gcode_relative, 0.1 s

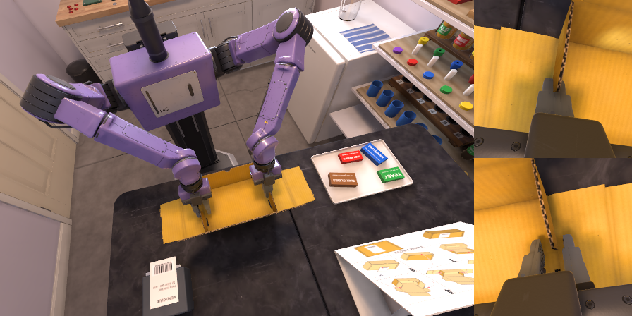R 523 -62 31, 38 -6 -92, -15 -99 0, 26. L 559 169 32, 38 -6 -92, -15 -99 0, 2. Base. Camera 803 0 760, -50 15 -85, 40 91 -7

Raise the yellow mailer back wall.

T1 G91 G1 X-0.3 Y0.0 Z1.9
T2 G91 G1 X0.0 Y0.0 Z0.0 A0.0 B0.0 C0.0 S0.0
